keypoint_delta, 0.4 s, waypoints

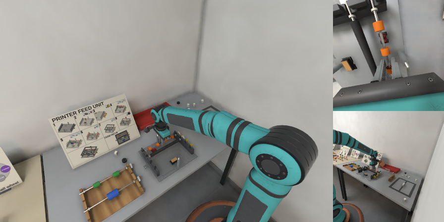R -38 746 660, 0 100 0, -57 0 82, 16. Camera 793, -1 61 79, 100 1 0

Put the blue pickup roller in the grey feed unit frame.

R495475495500500500500500500
